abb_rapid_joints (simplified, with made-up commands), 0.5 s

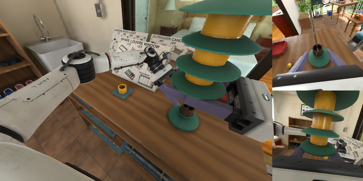R joints 56 60 -51 134 -61 21 -34, 376 9 316, 19 98 0, 98 -19 0, 77. L joints 88 16 -95 53 -34 74 95, 533 -46 123, -28 -75 -59, -94 35 0, 84. Torso joints 350. Base. Head 21 42. Camera 148 31 466, 69 27 -67, 37 -93 0
T_ROB_R: MoveAbsJ [55.5,59.7,-50.9,133.6,-60.9,20.9,-34.0], v10, fine, tool0;
T_ROB_R: g_MoveTo 77.4;
T_ROB_L: MoveAbsJ [88.4,16.2,-95.1,52.5,-34.3,74.3,95.1], v10, fine, tool0;
T_ROB_L: g_MoveTo 84.0;
Set_torso [350.0];
Set_base [0.0,0.0,0.0];
Set_head [21.4,41.8];

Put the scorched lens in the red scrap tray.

T_ROB_R: MoveAbsJ [56.1,59.8,-51.1,133.7,-61.1,21.0,-33.5], v10, fine, tool0;
T_ROB_L: MoveAbsJ [85.1,12.3,-96.1,54.7,-35.9,67.1,96.3], v150, fine, tool0;
T_ROB_L: g_MoveTo 74.0;
Set_head [21.3,41.7];
